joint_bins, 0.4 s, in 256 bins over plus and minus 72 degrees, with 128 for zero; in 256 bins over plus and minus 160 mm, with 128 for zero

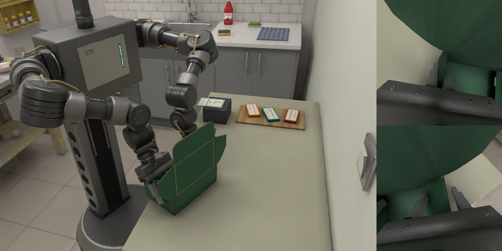R joints 99 24 -117 105 -62 -29 -8, 607 -193 59, 51 -4 -86, -7 -100 0, 60. L joints 93 -3 -116 82 -59 -25 -10, 628 -6 31, 53 -4 -85, -8 -100 0, 9. Torso joints 745. Base. Camera 1109 -655 734, -56 64 -53, 77 63 -5

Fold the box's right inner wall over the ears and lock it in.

123 129 127 124 134 124 122 138 128 128 128 128 128 128 128 0 128 128 128 128
